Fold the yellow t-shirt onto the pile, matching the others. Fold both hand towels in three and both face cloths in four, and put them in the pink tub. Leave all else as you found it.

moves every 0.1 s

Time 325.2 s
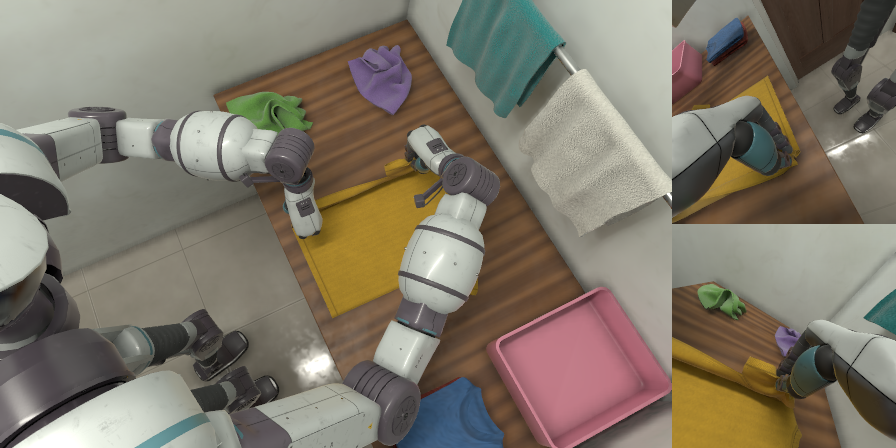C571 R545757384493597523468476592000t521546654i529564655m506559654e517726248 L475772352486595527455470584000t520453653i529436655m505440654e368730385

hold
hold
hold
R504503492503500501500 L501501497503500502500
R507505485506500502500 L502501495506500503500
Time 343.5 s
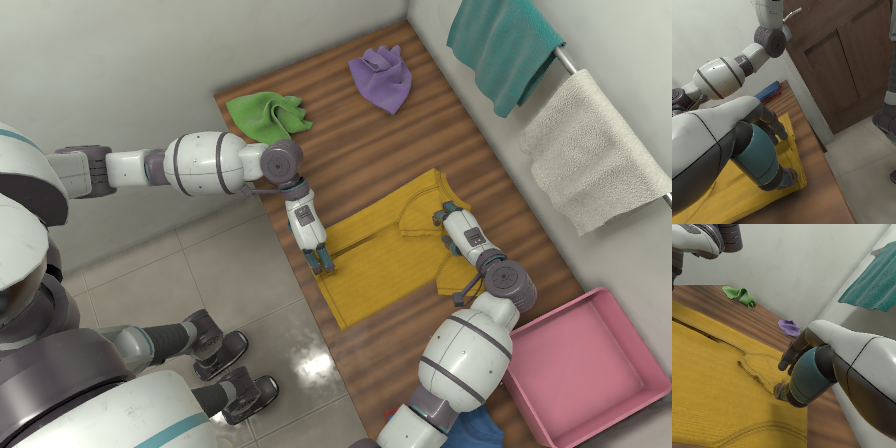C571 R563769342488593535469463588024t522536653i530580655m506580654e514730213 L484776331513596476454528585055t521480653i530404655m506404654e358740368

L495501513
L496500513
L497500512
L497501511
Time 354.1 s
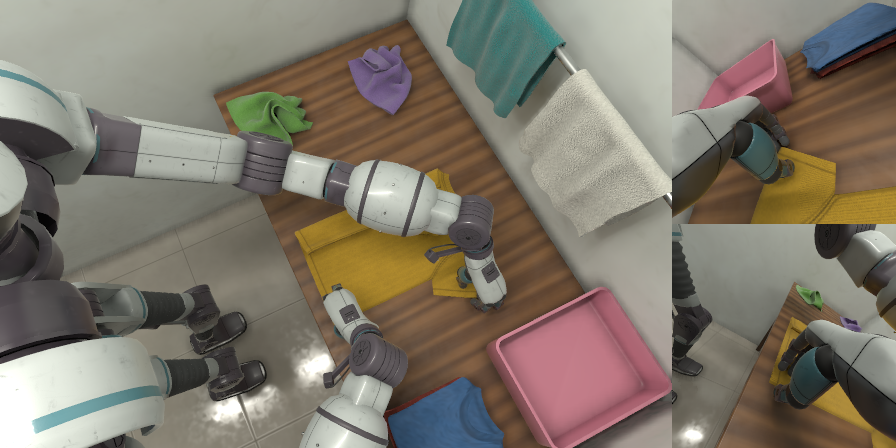C571 R500779293497600507462492592026t521533653i530580655m506580655e467722167 L578779309498600503437496578026t522465653i529417655m506419654e459719363

R498505504t500505500i500495500m500495500 L498502504t500496500i500505500m500505500
R498505504t500507500i500495500m500495500 L498502504t500496500i500506500m500505500
R498505504i500495500m500495500 L498502504t500496500i500506500m500505500
R498506505t500509499i500495500m500495500 L498502504t500496500i500506500m500505500
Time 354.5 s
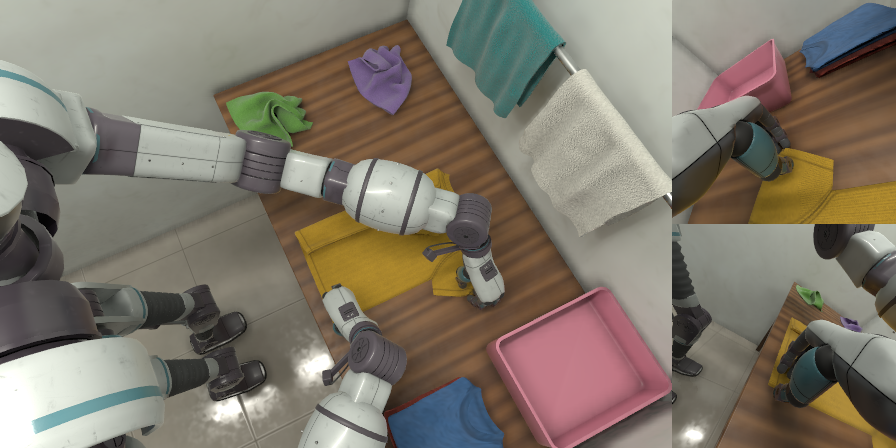C571 R499779294497600507462493592019t521534654i530573655m506573655e467723167 L577779310498600503437496578014t522460653i529424655m506426655e458720364

Rt500509499i500495500m500495500 L498502504t500496500i500506500m500505500
R498505504t500509499i500494500m500495500 L498502504t500496500i500507500m500505500
R498505504t501509499i500494500m500495500 L498502504t500496500i500507499m500505500
R498505505t501508500i500494500m500495500 L498502504t500496500i500508499m500505500
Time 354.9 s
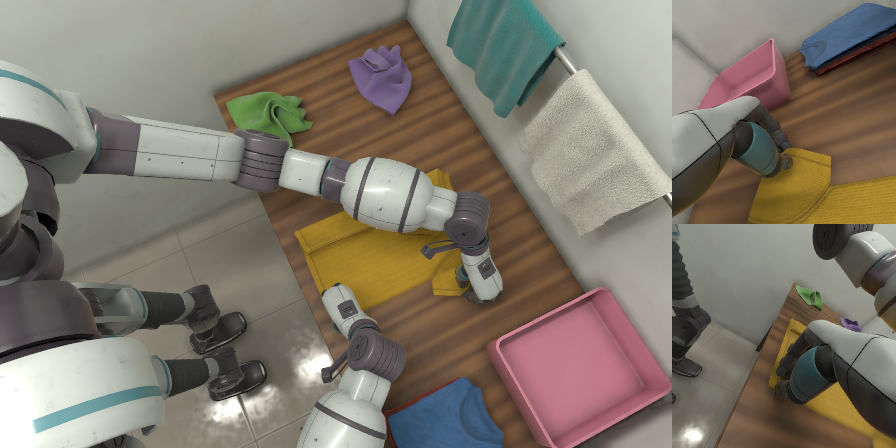C571 R499779296497600507462492592007t521540654i530567655m506567655e467723168 L576779311498600503437496578003t522455653i529431655m506432655e457720365

R498505504t501507499i500494499m500494499 L498502504t500496500i500507499m500505500
Rt500507500m500495500 Lt500495500i500506500m500506500
Rt500509499 Lt500494500i500506499
Lt500493498i500506498m500503499
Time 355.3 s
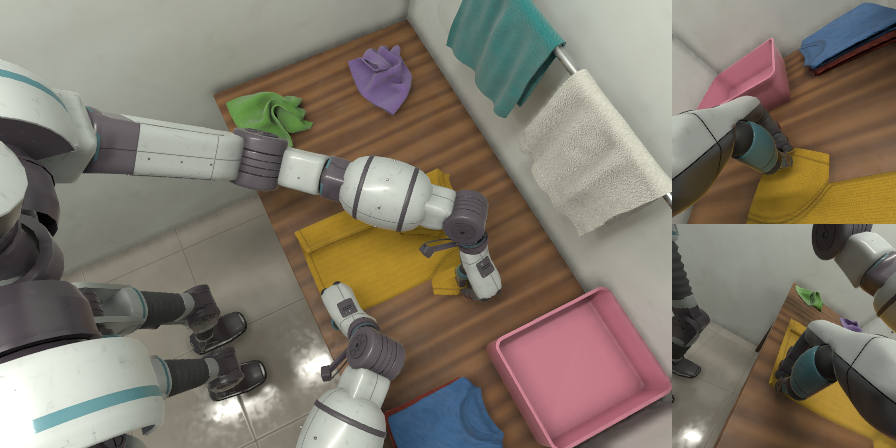C571 R499779296497600507462492592000t521544654i530561654m506561655e467724169 L576779312498600503437496578000t522454654i530434656m506437655e457720365

Rt500509499 Lt502479493i499516494m501507496
Rt500509499 Lt503468487i499524490m501511494
Rt500510499 Lt504464484i498526488m501512493
Rt502516495i500492497m500496498 Lm501511494
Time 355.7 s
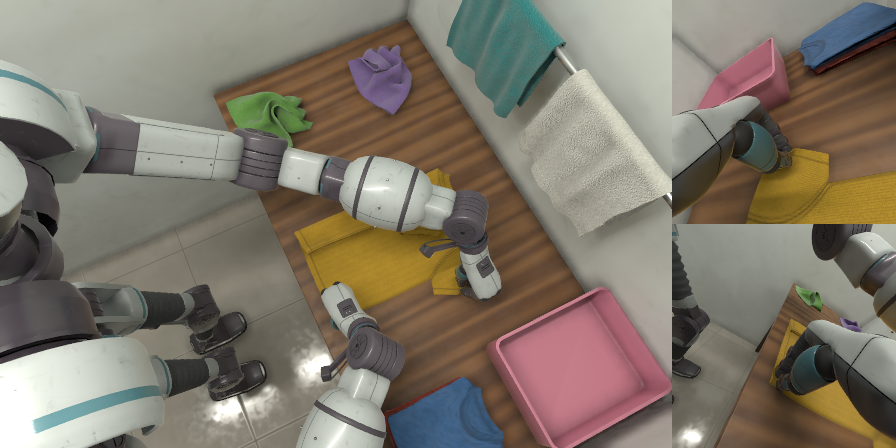C571 R499779296497600508462492592000t521548655i530563655m506561655e467724169 L576779312497600503437496578000t521453654i529435656m505440654e457720365

Rt503527489i499483493m501492495
Rt505535484i498477490m501490494
R499504501 Lt503465485i496525489
hold
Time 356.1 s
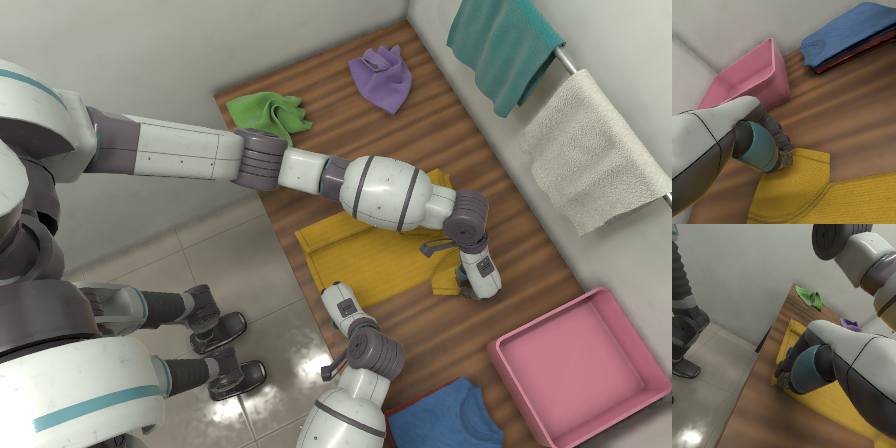C571 R499779296497600508462492592000t520552653i531562655m506558653e467724169 L576779312497600503437496578000t522453654i532435656m505441653e457720365

Rt505532485
hold
R499501502499500500500 L499495503499501499500
R498497503496500499500 L498485507497502498500
